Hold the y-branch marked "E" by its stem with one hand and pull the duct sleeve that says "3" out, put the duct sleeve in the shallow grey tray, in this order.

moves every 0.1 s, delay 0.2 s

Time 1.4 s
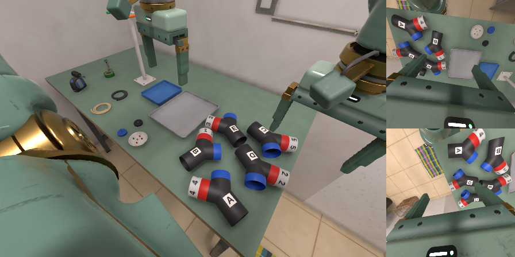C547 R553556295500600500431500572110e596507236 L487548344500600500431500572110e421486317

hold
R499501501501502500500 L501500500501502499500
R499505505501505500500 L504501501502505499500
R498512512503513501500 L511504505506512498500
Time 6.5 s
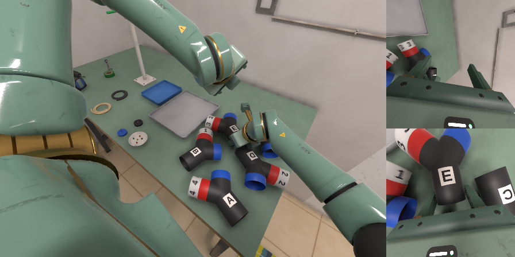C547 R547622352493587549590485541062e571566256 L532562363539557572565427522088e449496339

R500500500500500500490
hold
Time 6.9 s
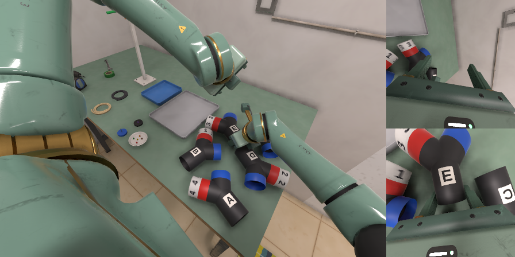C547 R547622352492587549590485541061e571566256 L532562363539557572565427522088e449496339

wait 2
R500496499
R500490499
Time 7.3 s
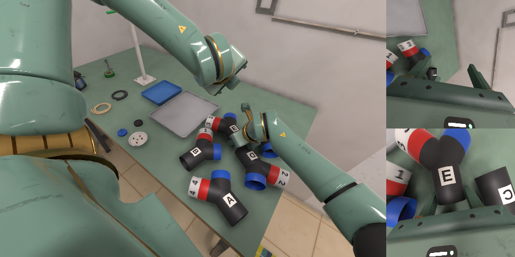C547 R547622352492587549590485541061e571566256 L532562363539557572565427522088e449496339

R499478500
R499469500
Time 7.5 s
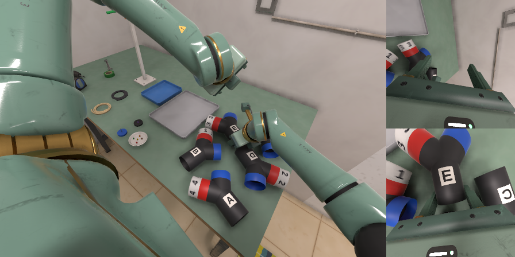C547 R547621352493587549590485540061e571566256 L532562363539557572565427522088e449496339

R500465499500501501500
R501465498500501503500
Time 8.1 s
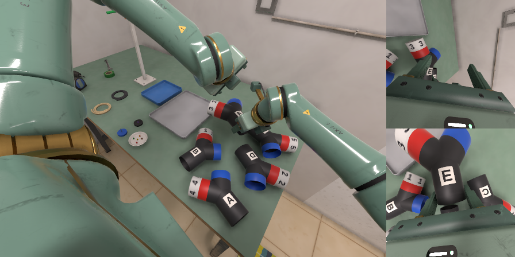C547 R548601351486587547592494538061e577556256 L532562363539557572565427522088e449496339

R506468489490506525500
R507468490489507525500
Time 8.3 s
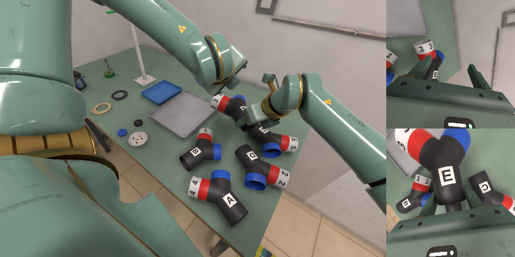C547 R549594349475587542593511534061e579555255 L532562363539557572565427522088e449496339

R506470491489506522500
R505473491490505519500
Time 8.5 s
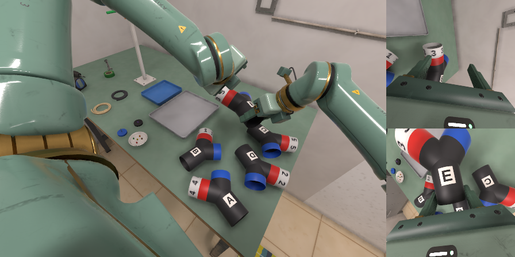C547 R550587347460584537591531528061e581553255 L532562363539557572565427522088e449496339

R503481494493503513500
R502491497496502506500
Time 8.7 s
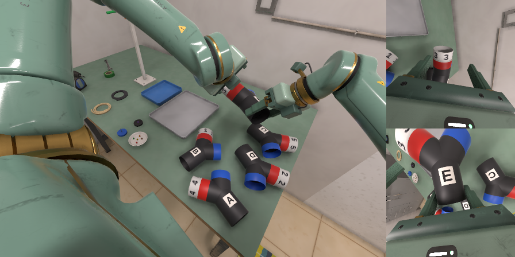C547 R552581345448579532586547521061e581550255 L532562363539557572565427522088e449496339

R500496499499501502500
hold
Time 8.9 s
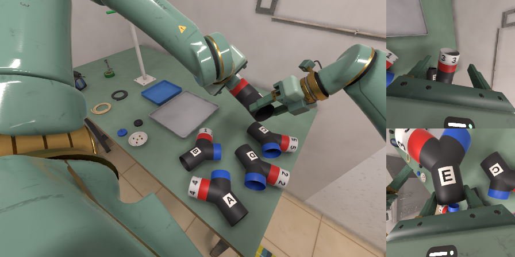C547 R552578344442576530582555517061e581548256 L532562363539557572565427522088e449496339

hold
L501502503
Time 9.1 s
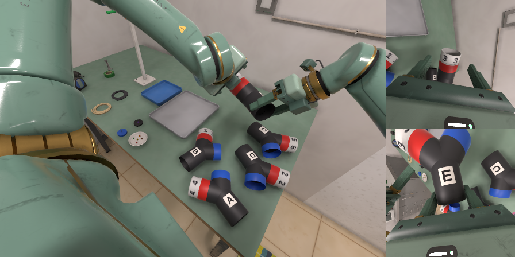C547 R552577343442576529581556516061e581547256 L532562363539557572565427522088e449496339

L503505507
L507511514
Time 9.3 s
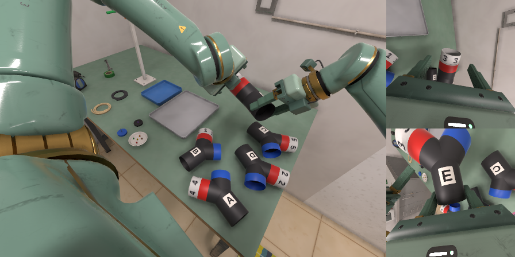C547 R552577343442576530581556516061e581547256 L532562363539557572565427522088e449496339

L510515520500501500500
L510515520
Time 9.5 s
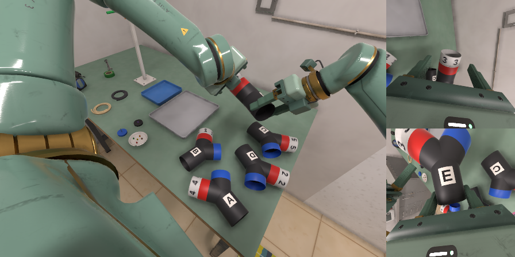C547 R553578343442576530581556516061e581547256 L533564365539557572565427522088e450497340

L508512517
L505507510
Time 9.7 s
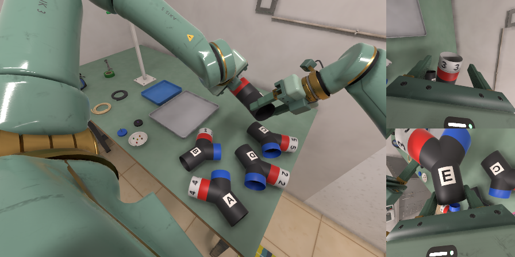C547 R552578343442576530581556516061e581547256 L535568370539557572565427522088e452499342

R500499499 L502503504
L500501501
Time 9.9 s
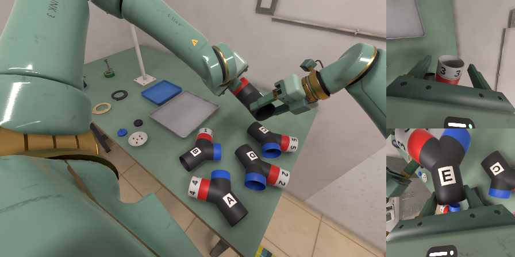C547 R552578343442576530581556516061e581547255 L537570374540557572565427522088e454501343

hold
hold
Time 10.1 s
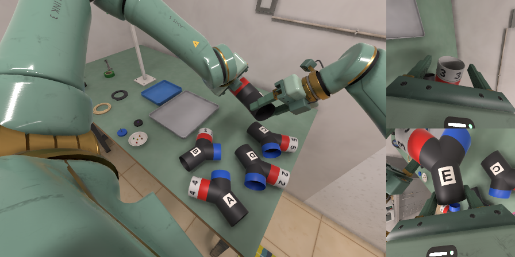C547 R553578343442576530581556516061e581547256 L537571374540557572565427521088e455502344

L500499499500500500460
L500499499500500500460
L500499499500500500460
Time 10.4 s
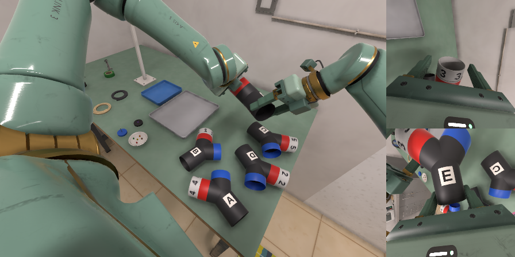C547 R553578343442576530581556516061e581547255 L537571374540557572565427521088e454502344

L500499499500500500460
L500499499500500500490
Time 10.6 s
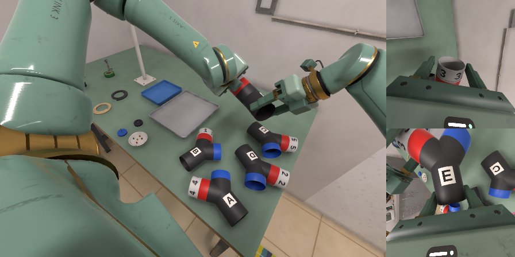C547 R553578343442576529581556516061e581547256 L537571374540557572565427521059e455502344

L500499499500500500490
L500500499500500500490
hold
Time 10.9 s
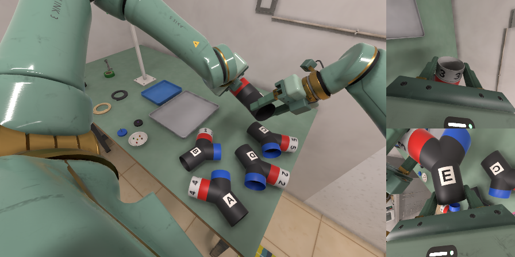C547 R553578343442576529581556516061e581547255 L538571374540557572565427521059e455502344

hold
L499499499
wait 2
R500500500499501499500 L499499500
R500500500498502499500 L498498501
R501500499497502498500 L496497504
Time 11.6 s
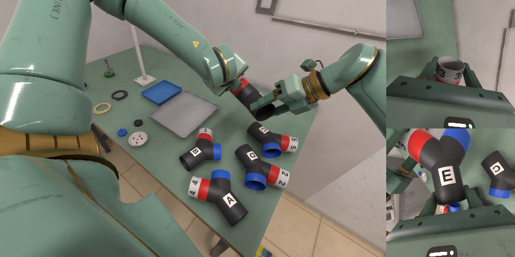C547 R553578343442576529581556516061e581547255 L537571374540557572565427522059e455502344

R502500499497502498500 L493495506501499500500
R503501498497502498500 L489493510
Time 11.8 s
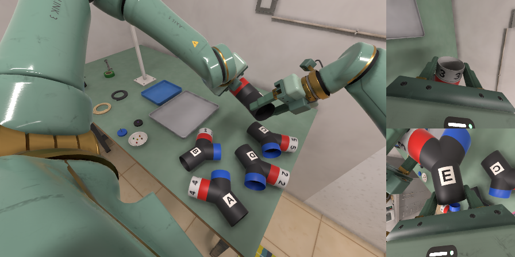C547 R552577344442576529581556516061e581547256 L537571375540557572565427522059e454502344

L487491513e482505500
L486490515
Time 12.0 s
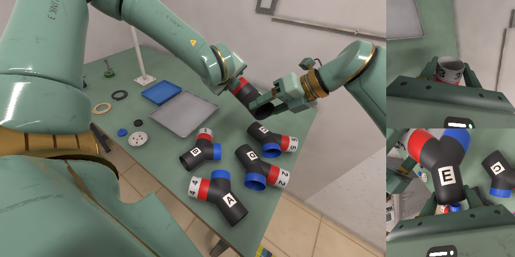C547 R552577344443577529582555515061e580546256 L536571375540557571565427522059e452502344

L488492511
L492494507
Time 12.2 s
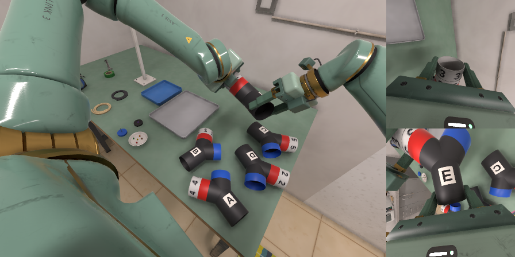C547 R552577344444578528582555514061e580546256 L534569378540557572565427521060e449503344

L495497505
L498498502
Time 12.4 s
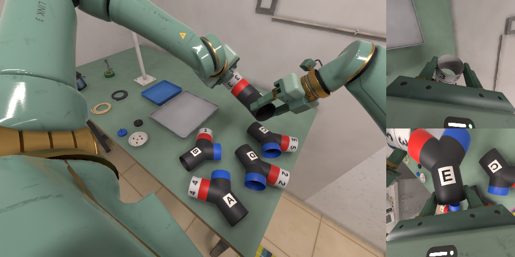C547 R553578343444578528583555512061e580546256 L531567381540557572565427522061e445504343

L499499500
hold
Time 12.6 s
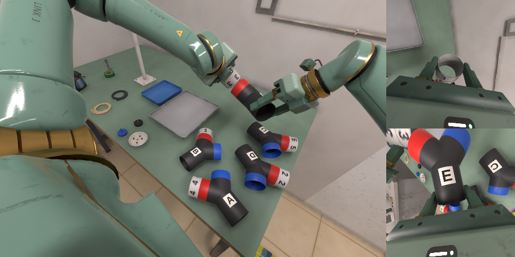C547 R553578343444578528583555512061e580546256 L530567382539557572565427522060e443504343

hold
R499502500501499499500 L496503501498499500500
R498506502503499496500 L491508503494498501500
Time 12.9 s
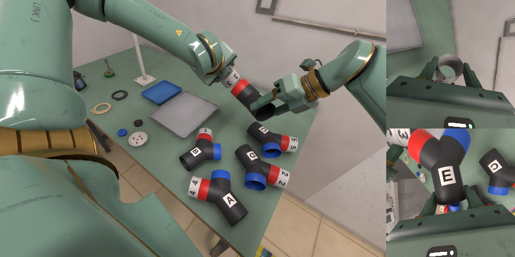C547 R553578343444578528583555512061e580546256 L530567382539556573565427522060e443504343

R496512504506497491500 L480518508486496502500
R496518505508496487500 L470528512479494504500
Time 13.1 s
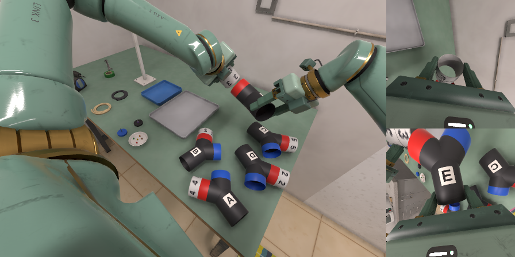C547 R553578343445579528583554513061e580546256 L529567382539557572565427523060e443504343

R495521506509495485500 L465533514476493504500
R494522507510494484500 L463534514475491505500e488512501
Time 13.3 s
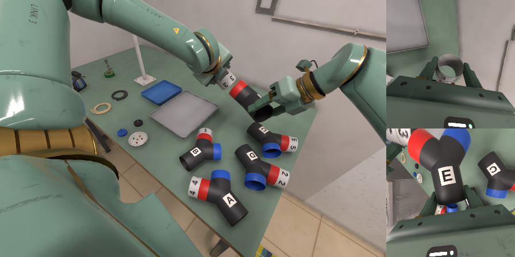C547 R552581344449581530586548517061e580547256 L526571384536564567565431531059e440506343

R494523507510494483500 L462534514475490506500e494512503
R494522507509494483500 L462534514475490507500e500512505
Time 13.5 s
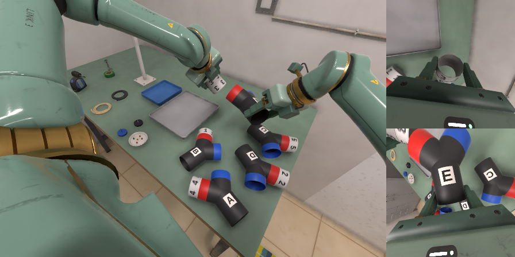C547 R551585346457584534590537523061e581550255 L518579387531577556565440546059e436508343

R494522507508494483500 L463533514476490508500e509512508
R494522507508494483500 L464533513477490509500e514512509
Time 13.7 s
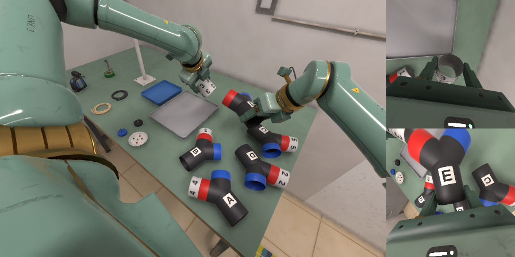C547 R550591347467586539593523529061e580552255 L510586390523587543563453562059e434510343

R495521506507494484500 L471532510482491508500
R496521505506495486500 L478533506487493506500
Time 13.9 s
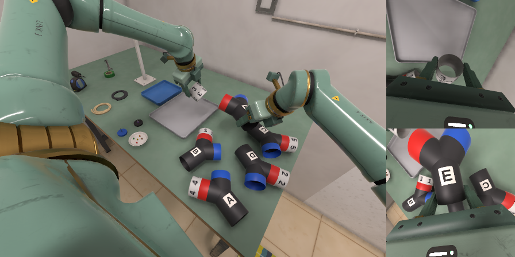C547 R549596349476587542594509534061e579554256 L502594394515595527560469574059e436513345

R497523503504497491500 L486534503492496504500
R498525501502498495500 L494533501
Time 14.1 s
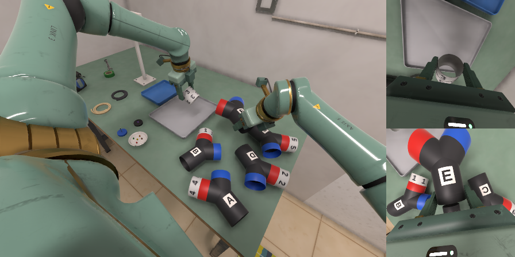C547 R548600351485587546592495539061e578555256 L495601396508599514556484581059e439516347

R500528500 L499529500
R500529500 L500526500500499500500
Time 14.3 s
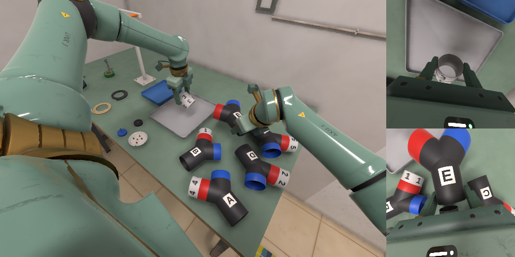C547 R547605352491587549590487541061e576558256 L491608397504600507554492584059e443520349

R499526499 L500521499
R500521499 L500515499
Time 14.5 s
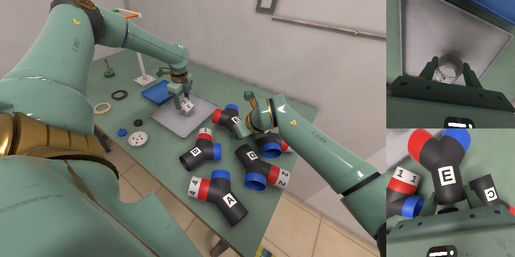C547 R547612352492587549590485541061e574561256 L491615397504600507554492584059e445522350

R500514499 L499511499
R500507500 L500506500
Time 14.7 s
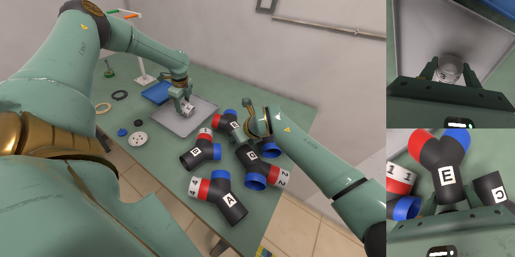C547 R547618352492587549590485541061e573564256 L491619397504600506553492584059e446525351

hold
hold
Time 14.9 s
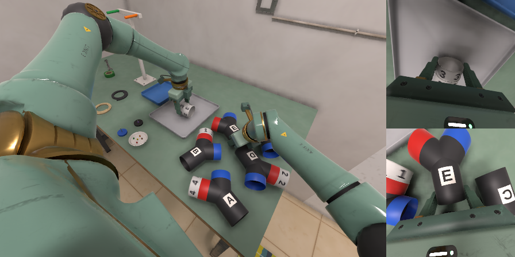C547 R547621352492587549590485541061e572566256 L491621397504600506553492584059e447526351

L500500501500500500500
hold
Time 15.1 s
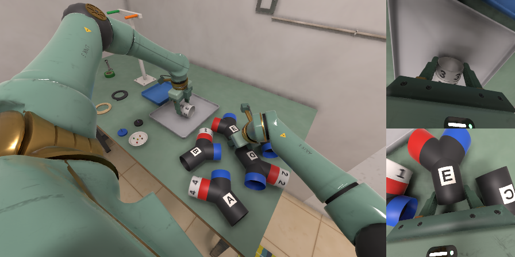C547 R547622352492587549590485541061e572566256 L491621398504600507553492584059e447526352

hold
L500500499
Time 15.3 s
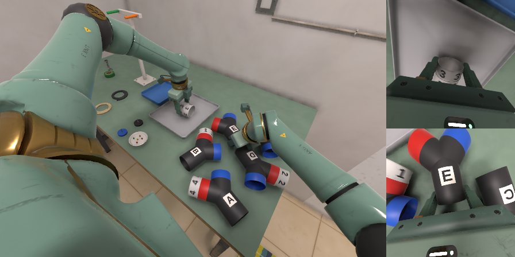C547 R547622352492587549590485541061e572566256 L491621398504600506553492584059e447526351

R501501500 L500500500
hold
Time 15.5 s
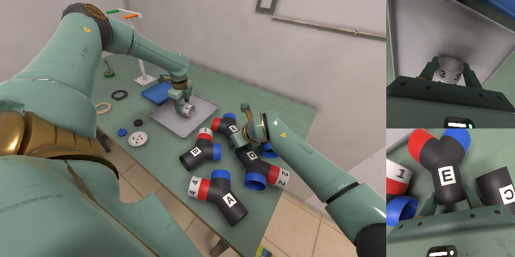C547 R547622352492587549590485541061e572566256 L491621398504600506553492584059e447526351

hold
hold
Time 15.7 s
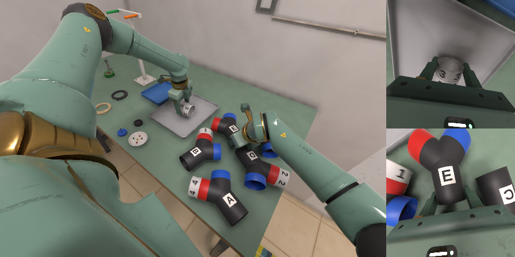C547 R547622352492587549590485541061e572566256 L491621398505600507553492584059e447526351

R500501500500501500525 L500500500500500500523
hold
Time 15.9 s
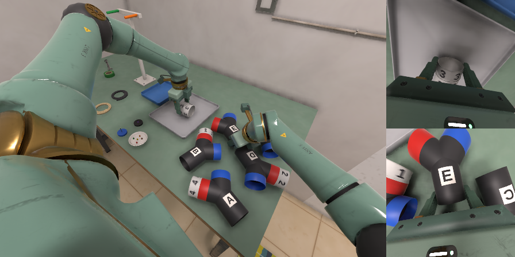C547 R547622352492587549590485541061e572566256 L491621398505600506553492584059e447526351

R500500500500500499500
hold
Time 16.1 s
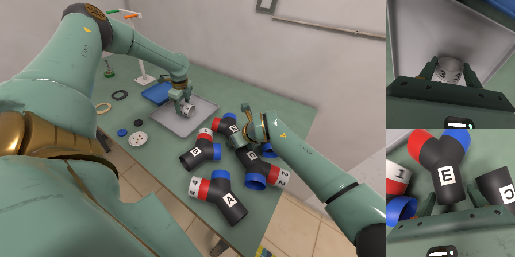C547 R547622352492587549590485541086e571566255 L491621398505600506553492584077e447526351

hold
R500497499 L500498499
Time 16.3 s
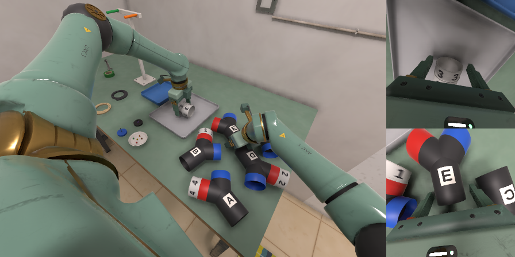C547 R547622352493587549590485541086e571566255 L491621398505600506553492584082e447526351

R500493498 L499496498
R501483495 L499486497500500501500
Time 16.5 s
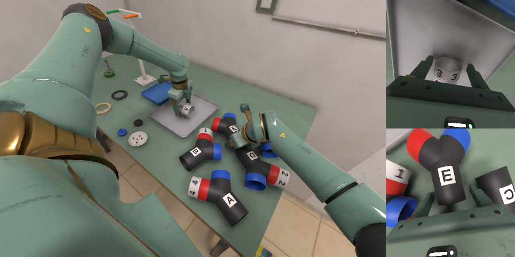C547 R547622352493587549590485541086e571566256 L491621398505600506553492584082e447526351

R502471492 L499472497
R501463489 L499461498
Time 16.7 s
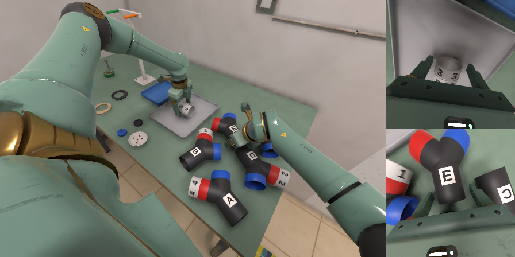C547 R547620351493587549590485541086e572565255 L491620397504600506553492584082e446525351

R501459488 L498457498
R499463487 L495461496
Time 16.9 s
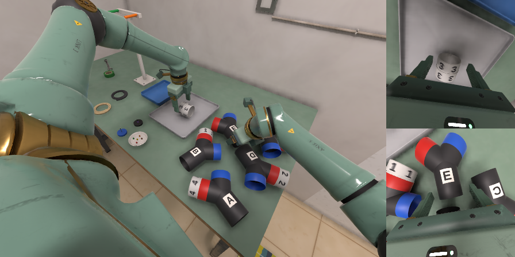C547 R547613349493587549590484541086e576562255 L491613397504600507553492584082e444522350

R496469484 L490468494
R494477484499500501500 L487477493
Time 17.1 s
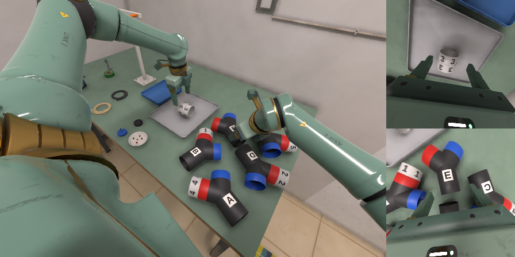C547 R548604347493587550590484541086e581558254 L490604397504600507553492584082e441519348

R494487487 L488487493
R495495492 L492495495
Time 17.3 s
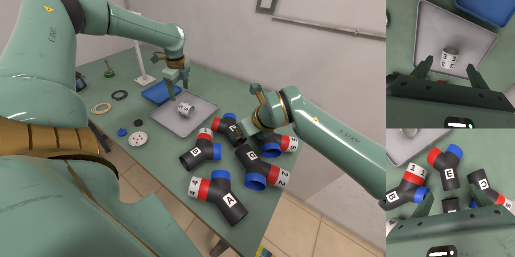C547 R547598343493587550590484541086e584554252 L488597395504600507553492584082e437516346

R498499496
hold
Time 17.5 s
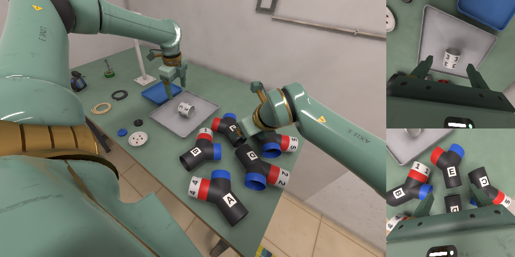C547 R545596341492587549590485541086e586553252 L486595394504600506553492584082e434516345

hold
hold
